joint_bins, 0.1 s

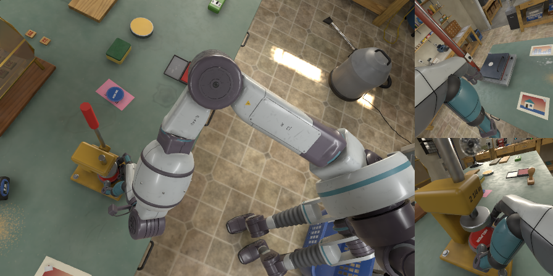R joints -40 135 30 108 -118 93 32, 683 -511 40, 54 -46 -70, -64 -77 0, 29, tips 25 24 135, 24 92 136, 8 55 81. L joints 129 1 -44 61 43 -110 40, 847 -76 587, 0 0 -100, -100 0 0, 119, tips 22 14 152, 30 -130 154, 6 -130 154. Torso joints 439. Camera 648 -289 984, -32 -23 -92, -90 37 23

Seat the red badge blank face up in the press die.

129 128 128 128 128 128 128 62 128 127 129 128 129 129 128 128 128 128 128 128 128 128 128 128 255 128 128 128 128 128 128 128 128 128 128
